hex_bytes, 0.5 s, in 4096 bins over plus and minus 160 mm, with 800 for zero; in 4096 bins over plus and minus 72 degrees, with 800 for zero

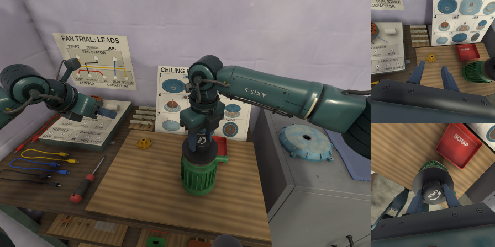R 43 370 358, 0 100 0, 80 0 60, 48. L -239 318 431, 32 75 58, 88 0 -48, 42. Base. Head 12 40. Camera 578, 0 64 77, 100 0 0

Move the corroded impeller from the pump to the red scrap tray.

78F86966A805848849A5E8289108297F37FC8169E2800800800800800
